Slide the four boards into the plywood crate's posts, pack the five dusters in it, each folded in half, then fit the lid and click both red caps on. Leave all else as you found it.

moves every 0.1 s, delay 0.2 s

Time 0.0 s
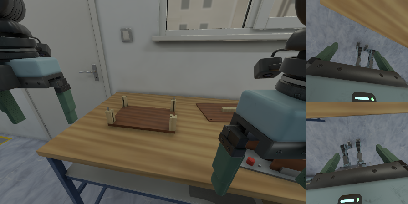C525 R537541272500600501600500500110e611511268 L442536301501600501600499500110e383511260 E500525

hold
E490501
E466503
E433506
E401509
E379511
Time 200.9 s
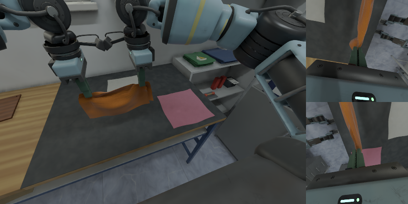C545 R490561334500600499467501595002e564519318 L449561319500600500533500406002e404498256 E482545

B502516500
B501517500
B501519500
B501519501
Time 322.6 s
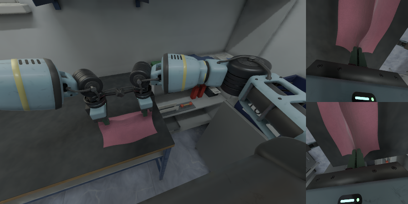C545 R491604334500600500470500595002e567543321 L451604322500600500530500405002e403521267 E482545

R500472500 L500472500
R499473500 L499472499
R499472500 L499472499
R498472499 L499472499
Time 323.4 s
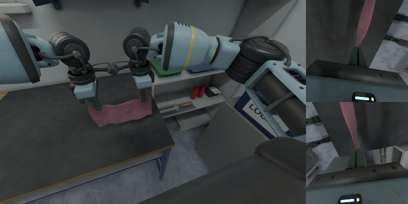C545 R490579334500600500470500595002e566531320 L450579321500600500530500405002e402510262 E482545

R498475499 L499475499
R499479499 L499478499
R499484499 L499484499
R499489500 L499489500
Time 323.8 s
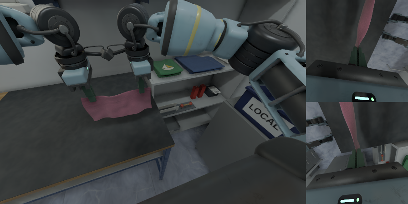C545 R489567333500600500470500596002e564524319 L449567321500600500530500405002e403504260 E482545

R500494500 L500495500
hold
L500500500
hold
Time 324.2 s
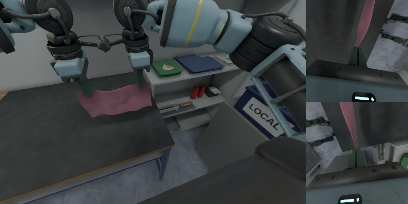C545 R489562333500600500470500596002e563522318 L449562321500600500530500405002e403503259 E482545

hold
hold
hold
hold
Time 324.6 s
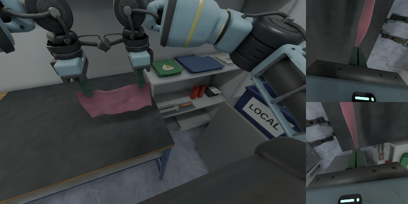C545 R489561333500600500470500596002e564522318 L449562321500600500530500405002e403503259 E482545

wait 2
B500501500
B500503500
B500505500
B500506500
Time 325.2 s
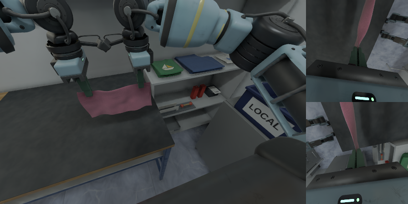C545 R489562333500600500470500596002e563522318 L449562321500600500530500405002e403503258 E482545

R499500500 B501508500
B501510500
B501512500
B501513500
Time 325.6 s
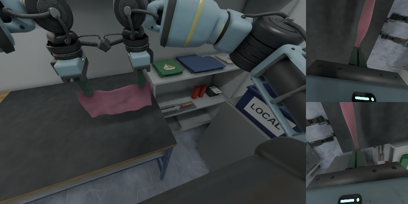C545 R489562333500600500470500596002e564522318 L449562321500600500530500405002e403503259 E482545

B501515500
B501516499
B501518499
B501520500
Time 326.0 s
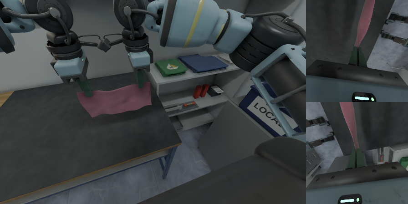C545 R489562333500600500470500595002e564522318 L449562321500600500530500405002e404503259 E482545

B501521500
B501522500
B501524500
B501526500
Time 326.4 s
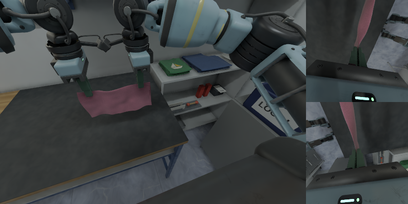C545 R489562333500600500470500596002e565522319 L449562321500600500530500405002e404503259 E482545

B502527499
B502528499
B502529500
B501530500
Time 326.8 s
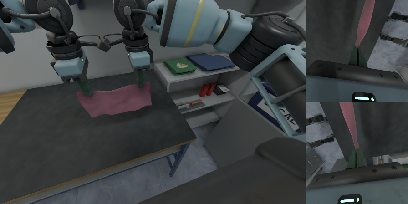C545 R489562333500600500470500596002e565522319 L449562321500600500530500405002e404503259 E482545

B501532500
B502533500
B502534500
B502534499
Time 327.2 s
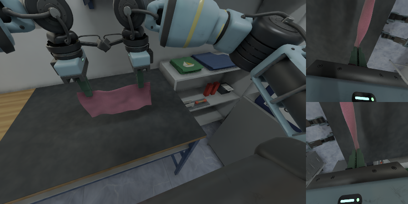C545 R489562333500600500470500595002e565522319 L449562321500600500530500405002e404503259 E482545

B502535499
B502536499
B502537500
B502538500
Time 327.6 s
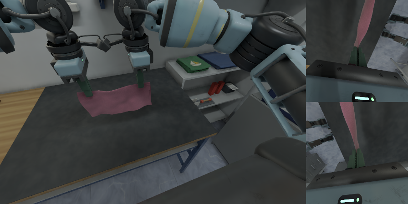C545 R489562333500600500470500595002e565522319 L449562320500600500530500405002e405503259 E482545

B502539500
B502539499
B503539499
B503539500
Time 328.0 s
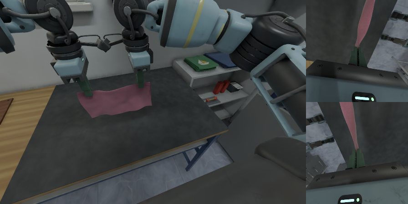C545 R489562333500600500470500596002e566522319 L449562321500600500530500405002e405503259 E482545

B502540500
B502540499
B502541499
B502541500
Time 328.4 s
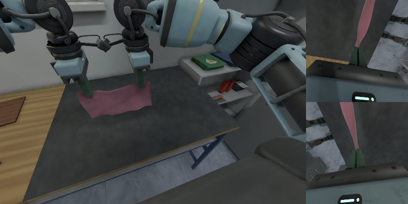C545 R489562333500600500470501596002e565522319 L449562320500600500530500405002e405503259 E482545

B502540500
B503540500
B503541499
B502541499
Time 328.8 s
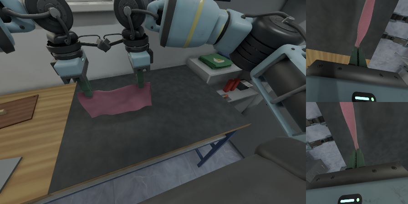C545 R489562333500600500470500596002e566522319 L449562321500600500530500405002e405503259 E482545

B502540499
B502539500
B502539500
B502538500
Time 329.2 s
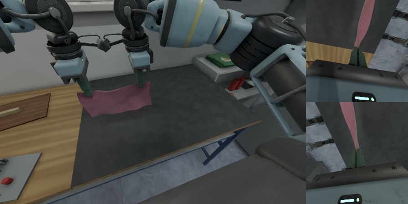C545 R489562333500600500470500596002e566522319 L449562321500600500530500405002e405503259 E482545

B502538499
B502537499
B502537500
B502536500
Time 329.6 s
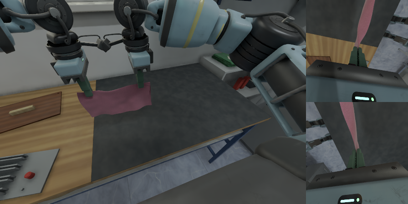C545 R489562333500600500470500596002e565522319 L449562321500600500530500405002e405503259 E482545

B502535500
B502534499
B502533499
B502532500
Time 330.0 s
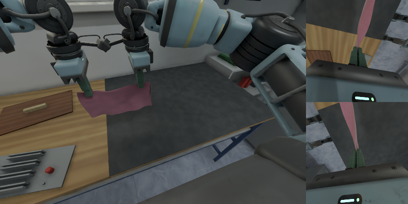C545 R489562333500600500470500596002e565522319 L449562321500600500530500405002e405503259 E482545

B502531500
B502529500
B502528499
B501527499
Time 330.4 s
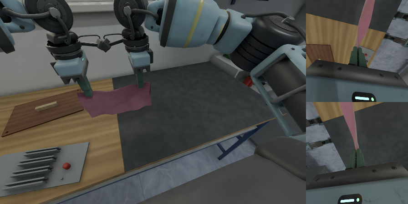C545 R489562333500600500470500595002e565522319 L449562321500600500530500405002e405503259 E482545

B501526500
B501525500
B501523500
B501521500
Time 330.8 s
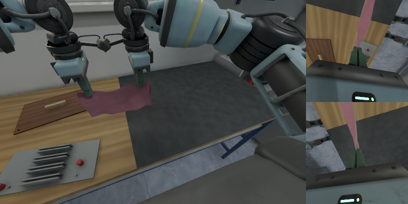C545 R489562333500600500470500595002e565522319 L449562321500600500530500405002e404503259 E482545

B502520500
B502518500
B501517500
B500515500
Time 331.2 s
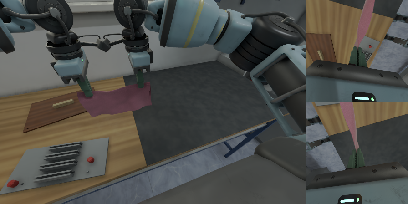C545 R489562333500600500470500595002e564522319 L449562321500600500530500405002e404503259 E482545

B500514499
B501512499
B501510500
B501508500
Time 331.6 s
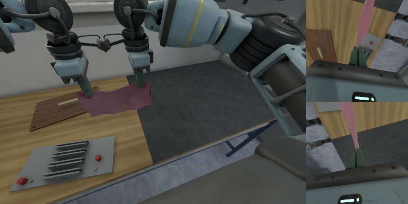C545 R489562333500600500470500596002e564522319 L449562321500600500530500405002e404503259 E482545

B500507500
B500505500
B500503500
hold
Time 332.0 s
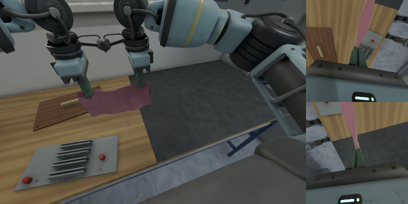C545 R489562333500600500470501596002e564522318 L449562321500600500530500405002e403503259 E482545

B500501500
B500502500
B500504500
B501506500
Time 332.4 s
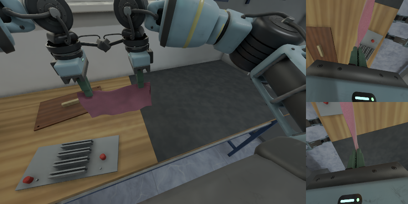C545 R489562333500600500470500595002e563522318 L449562320500600500530500405002e403503258 E482545

B501508500
B501509500
B500511500
B500513500
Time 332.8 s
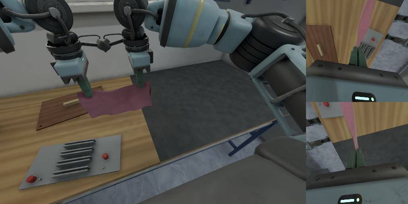C545 R489562333500600500470500595002e564522318 L449562320500600500530500405002e403503259 E482545

B501514500
B501516500
B501518500
B501519499
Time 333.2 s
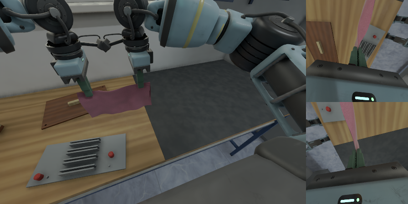C545 R489562333500600500470500595002e564522319 L449562321500600500530500405002e404503259 E482545

B501520499
B501522500
B502524500
B502525500
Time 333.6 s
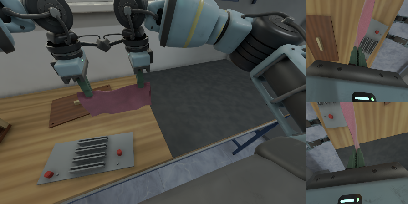C545 R489562333500600500470500595002e565522319 L449562321500600500530500405002e404503259 E482545

B502527500
B501528500
B501529500
B502530500
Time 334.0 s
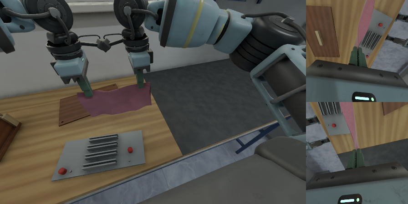C545 R489562333500600500470500595002e565522319 L449562320500600500530500405002e404503259 E482545

B502531499
B502532499
B502534500
B502535500
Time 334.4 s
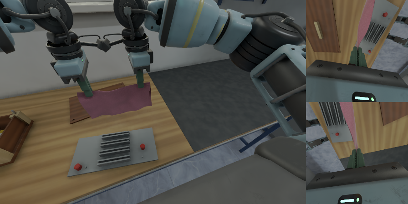C545 R489562333500600500470500595002e565522319 L449562320500600500530500405002e405503259 E482545

B502535499
B502536499
B502537500
B502538500
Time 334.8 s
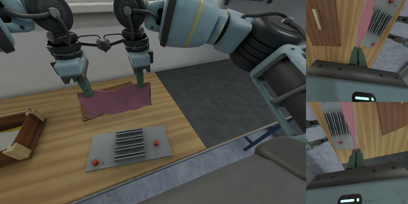C545 R489562333500600500470500595002e565522319 L449562321500600500530500405002e405503259 E482545

B502539500
B502539500
B503539499
B503540499
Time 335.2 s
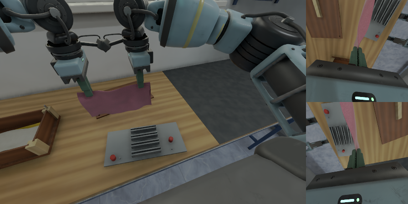C545 R489562333500600500470500595002e566522319 L449562321500600500530500405002e405503259 E482545

B502540500
B502540500
B502540500
B502540499
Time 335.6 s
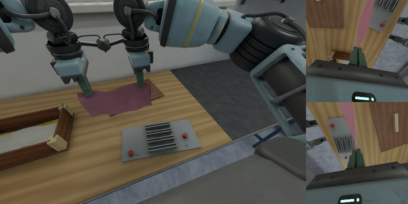C545 R489562333500600500470501595002e566522319 L449562320500600500530500405002e405503259 E482545

B503541499
B503541500
B502540500
B502540499
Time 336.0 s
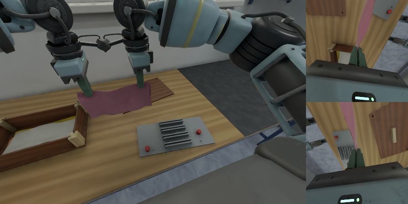C545 R489562333500600500470500595002e566522319 L449562321500600500530500405002e405503259 E482545

B502540499
B502539500
B502539500
B503538500
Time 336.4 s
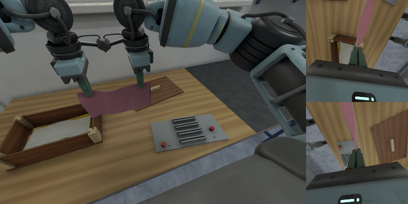C545 R489562333500600500470500595002e565522319 L449562321500600500530500405002e405503259 E482545

B503537500
B502536499
B502536499
B502536500
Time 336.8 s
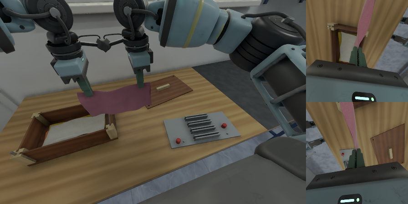C545 R489562333500600500470500595002e565522319 L449562321500600500530500405002e405503259 E482545

B502535500
B502533500
B502532499
B502531499
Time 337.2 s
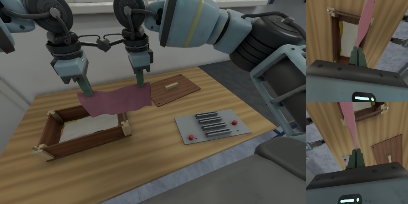C545 R489562333500600500470500595002e565522319 L449562321500600500530500405002e405503259 E482545

B501530500
B501529500
B502528500
B502526500
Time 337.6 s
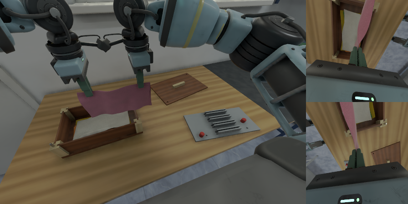C545 R489562333500600500470500595002e565522319 L449562321500600500530500405002e405503259 E482545

B501525500
B501523499
B501522499
B501520500
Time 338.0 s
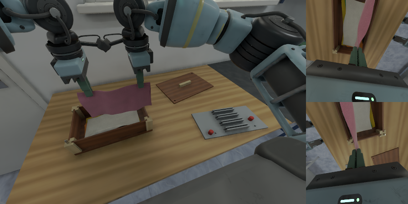C545 R489562333500600500470501596002e565522318 L449562320500600500530500405002e404503259 E482545

B501519500
B501517500
B501515500
B501514500
